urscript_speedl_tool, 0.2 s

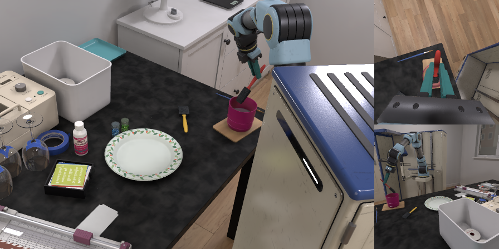R 316 804 1349, 39 89 24, 54 -1 -84, 13. Camera 1032, 5 62 79, 100 -8 0

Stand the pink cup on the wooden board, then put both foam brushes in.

speedl(in_tool([0.027, 0.002, 0.021, 0.00, 0.00, 0.00]), a=5)
rq_move(255)
